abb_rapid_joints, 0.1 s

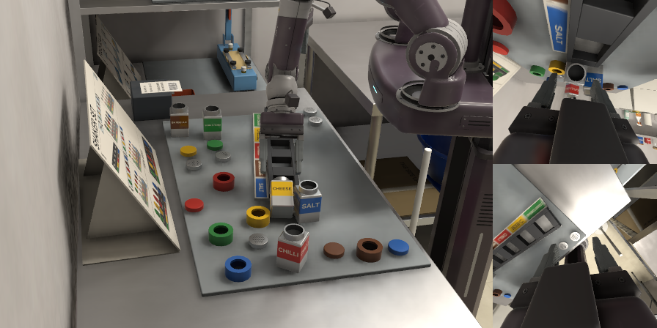R joints 16 7 26 124 0 23 3, 324 -262 185, 0 0 -100, -32 -95 0, 66. L joints -22 38 32 103 -57 45 -9, 358 213 90, -4 66 -75, -100 -7 -1, 66. Torso joints 750. Base. Camera 377 1403 796, 4 -86 -51, -100 -6 2
T_ROB_R: MoveAbsJ [15.6,7.2,26.0,123.8,0.2,23.1,3.1], vmax, fine, tool0;
T_ROB_R: g_MoveTo 66.0;
T_ROB_L: MoveAbsJ [-22.0,37.9,31.8,102.5,-57.5,45.4,-9.0], vmax, fine, tool0;
T_ROB_L: g_MoveTo 66.4;
Set_torso [750.1];
Set_base [0.0,0.0,0.0];

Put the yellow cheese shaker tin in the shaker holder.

T_ROB_L: MoveAbsJ [-21.5,38.1,32.0,102.4,-58.0,45.0,-8.9], vmax, fine, tool0;
Set_base [0.0,-0.1,0.0];
